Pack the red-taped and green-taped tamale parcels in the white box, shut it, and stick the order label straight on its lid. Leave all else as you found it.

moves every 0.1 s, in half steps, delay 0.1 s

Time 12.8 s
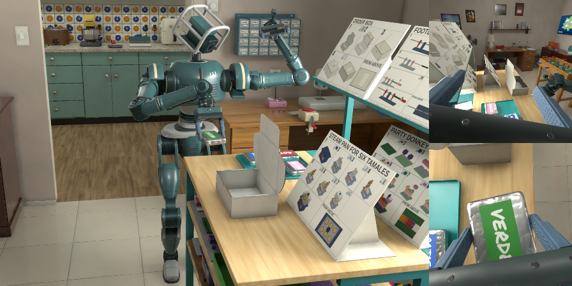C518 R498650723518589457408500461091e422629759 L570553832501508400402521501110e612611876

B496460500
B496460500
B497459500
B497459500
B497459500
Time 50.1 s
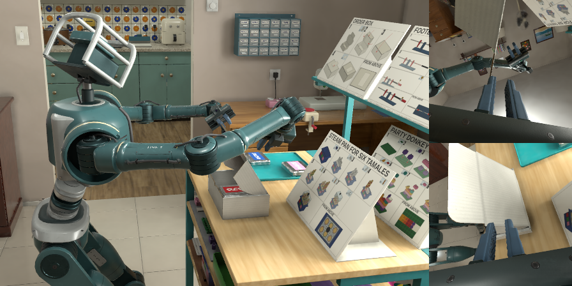C518 R541623617471573562596521520016e495606547 L513621684521498402582446519016e428631746

R500500500500500500540 L491500477500502500510
R500502500500500500540 L484500453501502502500
R500500500500500500540 L486500444501502502500e501492502
R500500500500500500540 L493500448e508496498
R500500500500500500540 L502498455
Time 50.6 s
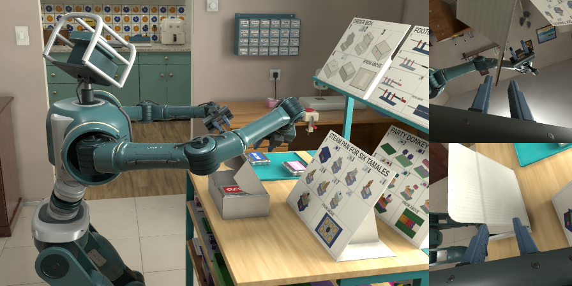C518 R541623617472573562596521519044e495606547 L511621675520499402583446517026e427630746

R500500500500500500540 L506498462
R500500500500500500540 L505498476
hold
R500500500
hold
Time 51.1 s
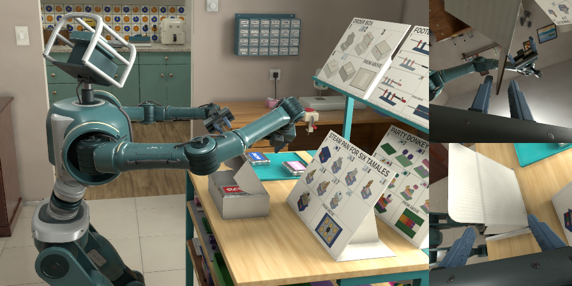C518 R541623617471573562596521520089e495606547 L512621668520499402583446517026e430631745

L500500500500500500474
hold
hold
hold
hold
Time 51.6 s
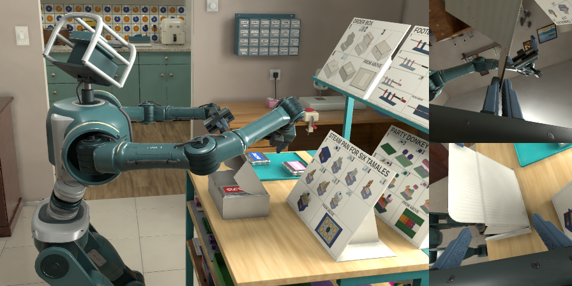C518 R541623617471573562596521520098e495606547 L512621668520499402583446517003e430631745

hold
hold
L495504499502500487500
L487510498504500472500
L485514497508500458500
L485518497509500448500
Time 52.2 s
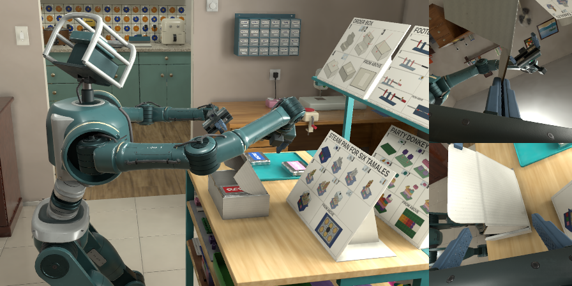C518 R541623617471573562596521520098e495606547 L510622668520499402575436516002e429632745

L482522497511500440500
L485526497513500435500
L487530498513500430500
L492534498513500427500
L495534499513500427500
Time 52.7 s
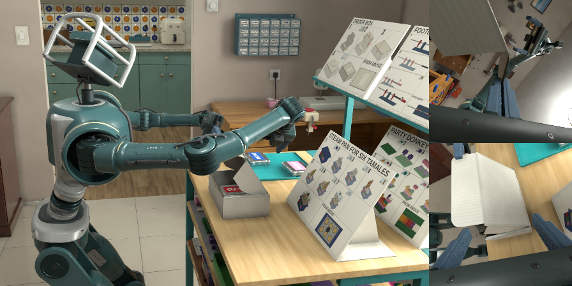C518 R541623617471573562596521520098e495606547 L506629667519499402527404506002e425638745

R501502502 L499536498514500429500
R490510510 L504534500513500430500
R475524521501500497500 L509534499514500432500
R460536530500500496500 L512532500512498437500
R450544538501500495500 L514528501511498443500
